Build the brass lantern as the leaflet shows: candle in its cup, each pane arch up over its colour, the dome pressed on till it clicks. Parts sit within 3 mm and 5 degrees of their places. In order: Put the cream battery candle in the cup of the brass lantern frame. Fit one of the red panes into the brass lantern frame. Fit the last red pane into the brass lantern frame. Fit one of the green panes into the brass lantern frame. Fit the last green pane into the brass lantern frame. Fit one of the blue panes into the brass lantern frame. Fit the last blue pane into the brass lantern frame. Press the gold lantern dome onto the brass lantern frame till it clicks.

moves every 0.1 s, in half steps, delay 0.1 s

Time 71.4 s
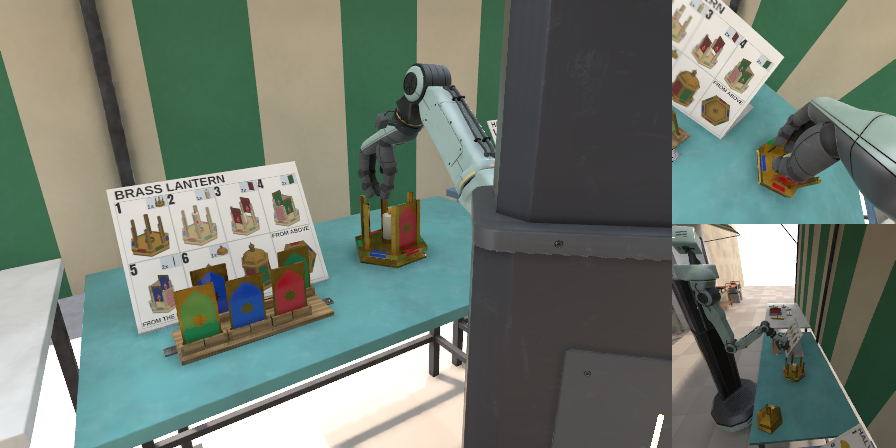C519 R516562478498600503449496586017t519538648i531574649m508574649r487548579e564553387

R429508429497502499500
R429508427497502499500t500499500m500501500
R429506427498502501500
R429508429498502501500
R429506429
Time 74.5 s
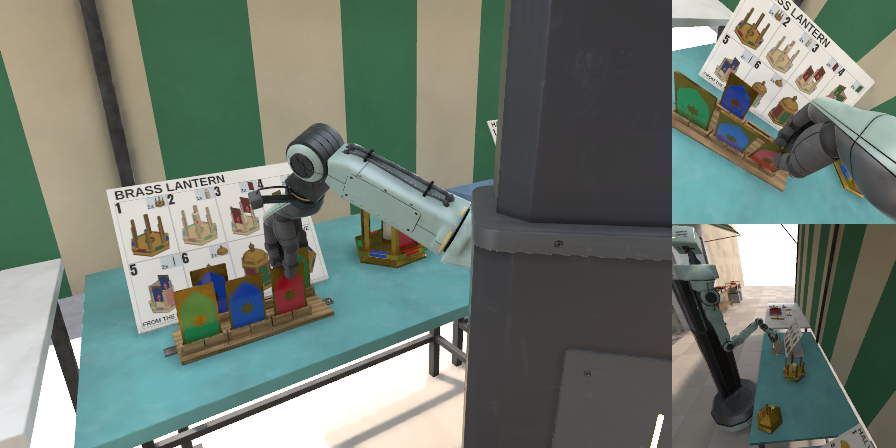C519 R471583433500600500454500589005t520544649i531569650m508567650r487548579e563554374

Rt500502500i500494500m500498500
Rt500499500i500494500
Rt500505498i500499499m499497498
Rt501510497i499499498m499495497r500501497
Rt501515495i499498498m499494497r500500496
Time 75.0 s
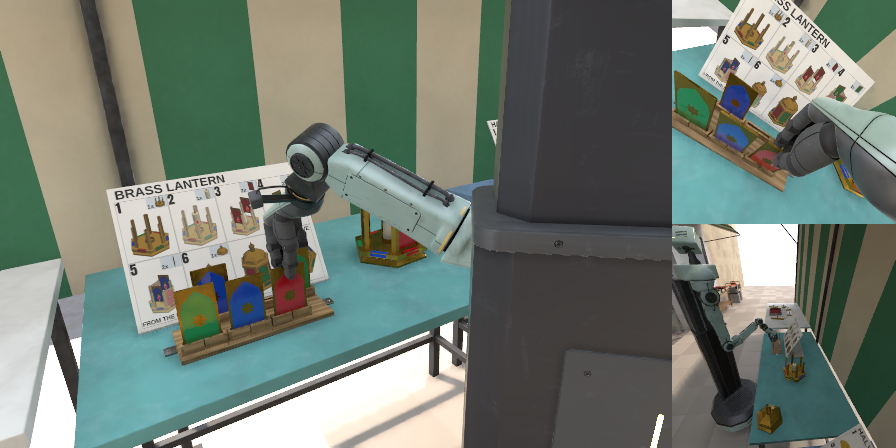C519 R471582433500600500454500589001t520545649i531565650m508565650r487548579e563554374

Rt501513496i499496498
R500494500t501511496r500500497
R500472500i499495498r500500497
R501444502r500500497
R512422509500498500500r500500497
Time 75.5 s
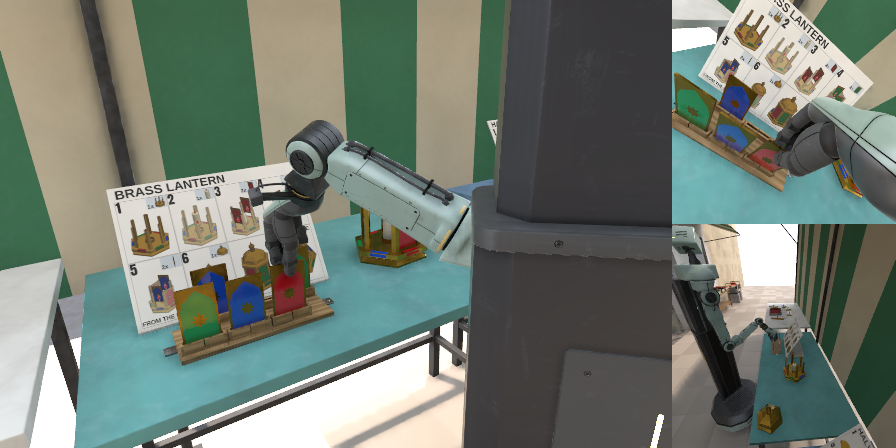C519 R471578433499600500454499589000t520547648i531566650m508565650r487549574e561554375

R528414521498498501500t501511497r500501497
R547424540499498503500
R565440556499498503500r500501497
R574452565
R574458569501498502500
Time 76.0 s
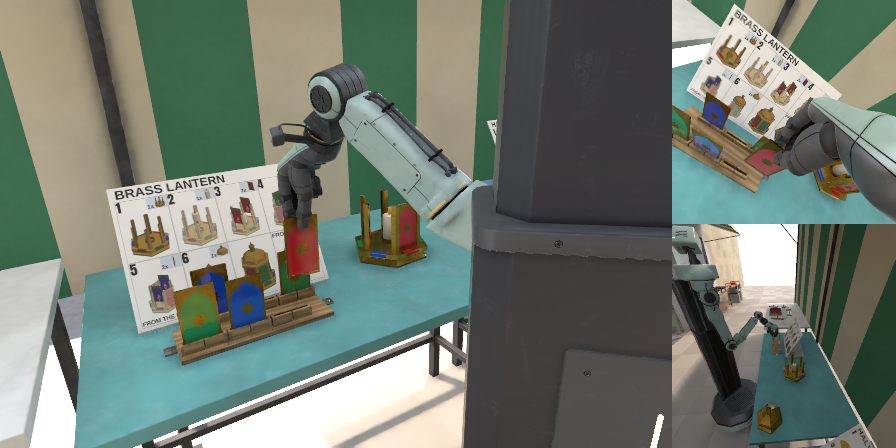C519 R483558443497600500452499588000t520547648i531566650m508565650r487550569e559554380

R571462571501498502500r499502499
R568464575499498503500
R565466578
R561466583501498502500
R556468586501498502500
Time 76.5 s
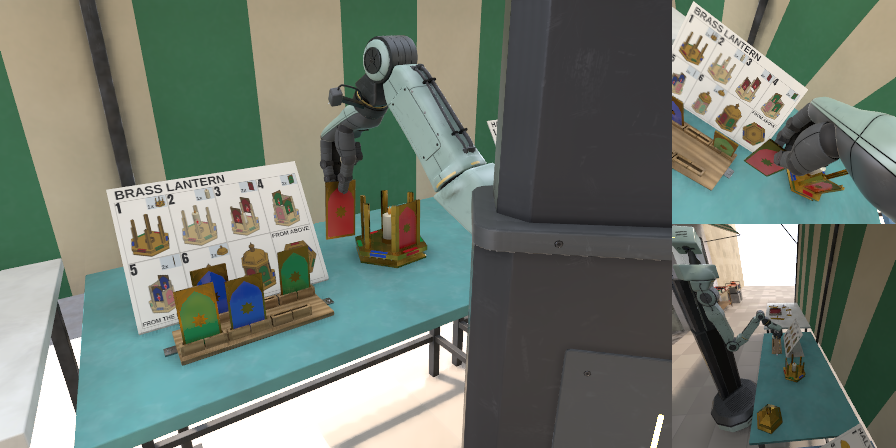C519 R502548464494600499450498587000t520547648i531566650m508565650r486552568e558552391

R552470588499498503500
R547472591
R541472596501498502500
R537474598501498502500
R534476600501498502500
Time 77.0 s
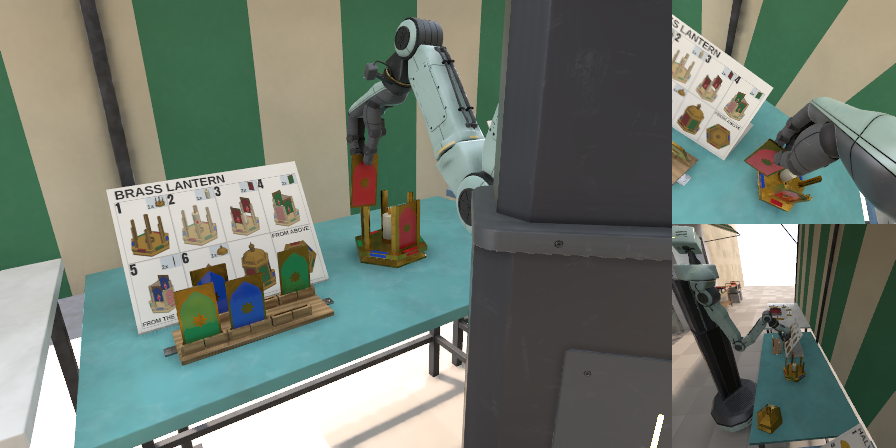C519 R515540489491600498448497585000t520547648i531566650m508565650r486552568e558545413

R528478601500498504500
R522480602
R518484604502500504500
R513490602
R509510584502500504500
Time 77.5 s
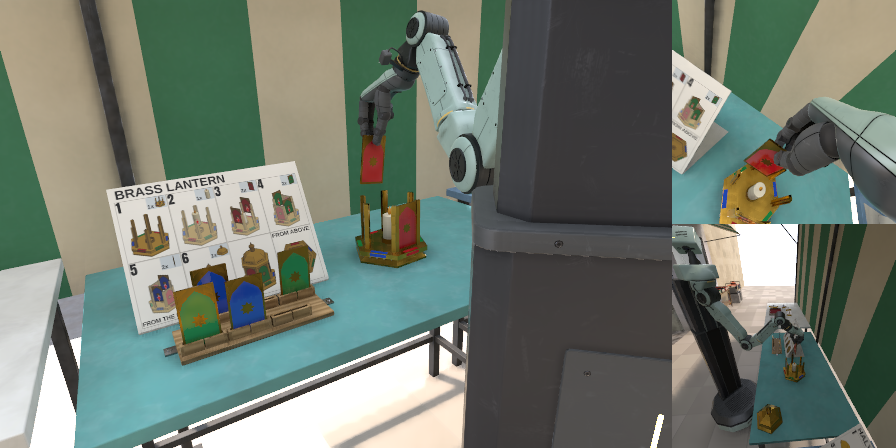C519 R522535518488599497446497584000t520547648i531566650m508565650r486552568e560533434

R507528558
R503540530503500501500
R498542508
R496528497
R498510496
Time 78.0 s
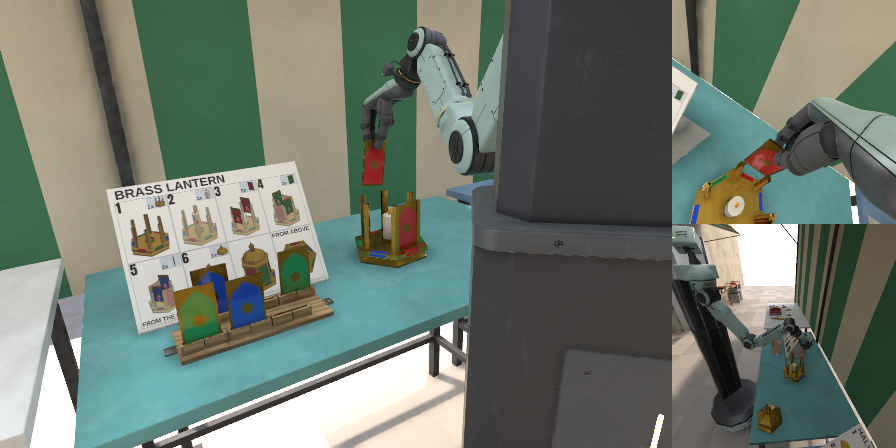C519 R523543529487599496446496584000t520547648i531566650m508565650r486552568e561532435

hold
hold
hold
R500502500502498499500
R500504504504492498500
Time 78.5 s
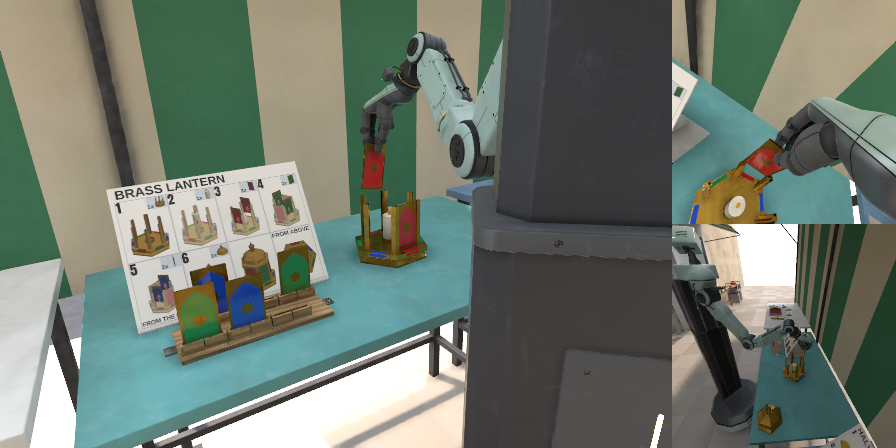C519 R523544529487599497446495584000t520547648i531566650m508565650r486552568e561532434

R500506504504490498500
R499504503
R500506500
R500508500
R503508501
